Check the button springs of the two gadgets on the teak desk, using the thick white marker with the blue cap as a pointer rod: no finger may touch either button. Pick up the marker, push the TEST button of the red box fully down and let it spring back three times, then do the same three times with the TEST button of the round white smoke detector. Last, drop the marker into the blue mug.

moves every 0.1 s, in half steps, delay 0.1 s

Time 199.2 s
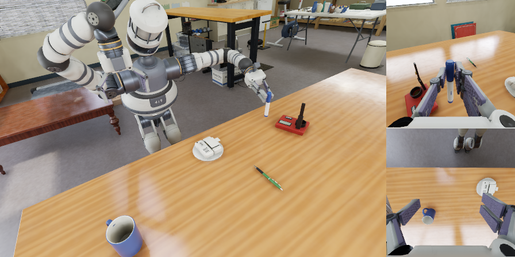C536 R441573391500600500587500549120e382542411 L568609438519531407402509483019e546597558

L378488451501532501500
L378490451500532503500
L379490453498532504500
L379492453498532504500
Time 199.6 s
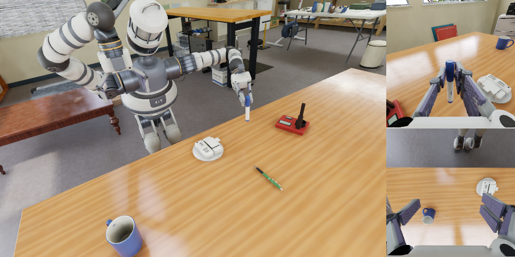C536 R441573391500600500587500549120e382542411 L543607428498531405400508504019e551593550

L376494453500532506500
L378496454500532506500
L378500454500532506500
L381504454498534507500
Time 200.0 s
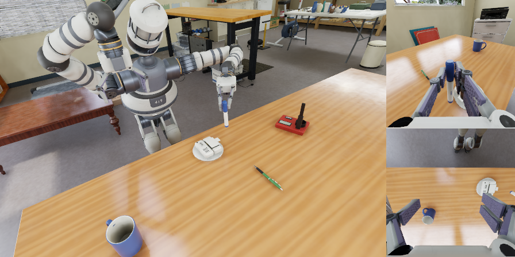C536 R441573391500600500587500549120e382542411 L519606419477531408404505526019e556587535

L389506457500534508500
L412512469500530508500
L439518480501522507500
L469514490500514506500
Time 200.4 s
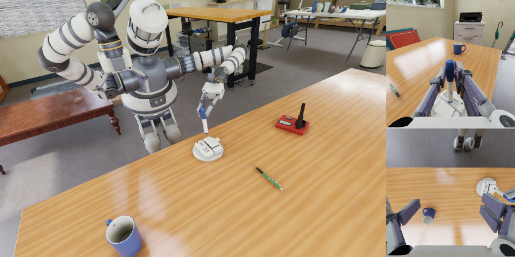C536 R441573391500600500587500549120e382542411 L501608412457529415411500545019e558583520

hold
hold
hold
L499516501
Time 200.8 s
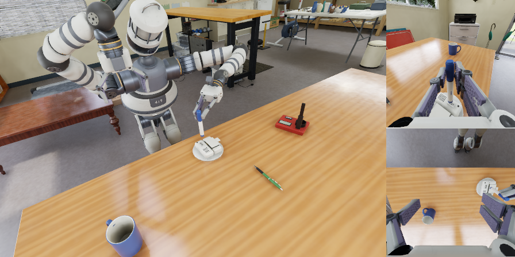C536 R441573391500600500587500549120e382542411 L499608412454529416412499547019e558583519

L499530501
L499536501
L499532501
L499528501
